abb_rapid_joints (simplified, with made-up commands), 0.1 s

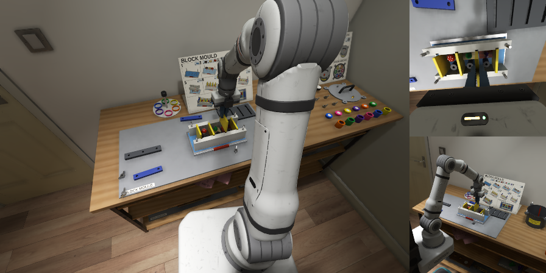R joints 0 20 109 0 51 -11, 541 2 158, -1 0 -100, 20 -98 0, 7. Torso joints 452. Base. Camera -1 142 678, 63 -6 -77, -10 -99 0
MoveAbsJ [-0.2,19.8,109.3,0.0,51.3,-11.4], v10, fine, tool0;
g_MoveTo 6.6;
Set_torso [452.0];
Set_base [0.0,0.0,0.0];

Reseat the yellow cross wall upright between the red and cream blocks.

MoveAbsJ [-0.5,20.1,109.8,-0.6,50.1,-10.8], v40, fine, tool0;
g_MoveTo 0.0;
Set_base [0.1,0.0,0.0];
